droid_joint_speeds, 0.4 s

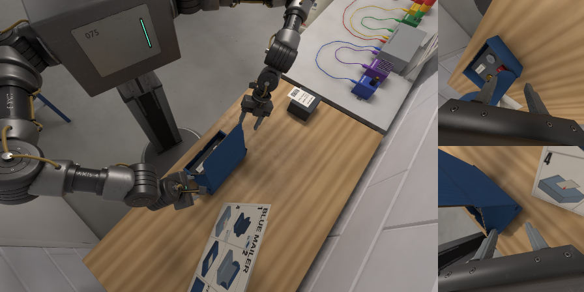R joints 95 12 -119 83 -41 22 96, 545 -26 171, -13 41 -90, 93 -27 -26, 58. L joints 91 63 -112 122 -47 -4 110, 438 288 171, 14 -41 -90, 58 77 -26, 58. Torso joints 879. Base. Camera 776 -47 927, -38 22 -90, 53 85 -2

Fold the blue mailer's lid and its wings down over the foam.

[0.12, -0.19, -0.26, -0.11, 0.48, 0.22, -1.30, 0.47, 0.05, -0.13, -0.02, -0.13, 0.20, 0.12, -1.54, 0.47, -0.001, 0.000, 0.000, 0.000]
